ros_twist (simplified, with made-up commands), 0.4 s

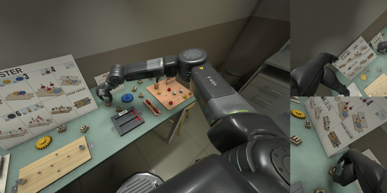R 552 -14 51, 0 0 -100, 72 70 0, 23, tips 15 21 124, 15 73 125, 7 44 74, -10 40 66, -21 39 60. L 408 314 496, 0 0 -100, -100 0 0, 96, tips 15 12 123, 21 -106 124, 4 -106 125, -13 -107 122, -28 -104 102. Base. Head -26 45. Camera 80 -34 525, 62 -31 -73, -43 -90 1

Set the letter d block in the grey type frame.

right_twist: {linear: {x: 0.000, y: 0.000, z: -0.040}, angular: {x: 0.00, y: 0.00, z: 0.02}}
right_gripper: {position: 0.027}
right_thumb: {thumb_x: 0.000, thumb_y: -0.008, thumb_z: 0.000}
right_index: {index_x: 0.000, index_y: 0.009, index_z: 0.000}
right_middle: {middle_x: 0.000, middle_y: 0.000, middle_z: 0.000}
right_ring: {ring_x: 0.000, ring_y: 0.000, ring_z: 0.000}
right_little: {little_x: 0.000, little_y: 0.000, little_z: 0.000}
left_twist: {linear: {x: 0.000, y: 0.000, z: 0.000}, angular: {x: 0.00, y: 0.00, z: 0.00}}
left_gripper: {position: 0.096}
left_thumb: {thumb_x: 0.000, thumb_y: 0.000, thumb_z: 0.000}
left_index: {index_x: 0.000, index_y: 0.000, index_z: 0.000}
left_middle: {middle_x: 0.000, middle_y: 0.000, middle_z: 0.000}
left_ring: {ring_x: 0.000, ring_y: 0.000, ring_z: 0.000}
left_little: {little_x: 0.000, little_y: 0.000, little_z: 0.000}
cmd_vel: {linear: {x: 0.000, y: 0.000}, angular: {z: 0.000}}
head: {pan: 0.00, tilt: 0.00}
